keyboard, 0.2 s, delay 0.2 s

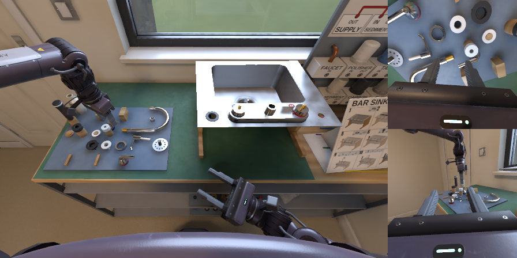R 37 461 159, -86 -19 47, 47 0 88, 57. L -343 513 430, 2 100 3, -87 0 49, 49. Base. Head 0 53. Camera 645, 0 80 60, 100 0 0

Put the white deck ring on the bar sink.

L> a37 f16 w5 k1
